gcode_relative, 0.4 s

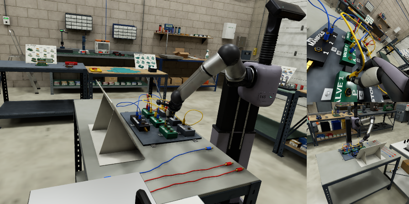R 46 -498 76, -7 -17 -98, -97 26 2, 1, tips 13 31 104, 13 51 106, 5 38 53, -8 36 47. Base. Camera 1104 -745 503, -95 15 -29, 13 99 8

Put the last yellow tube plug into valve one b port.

G91 G1 X-0.2 Y0.0 Z-3.9 A0.0 B0.0 C0.0 S0.6
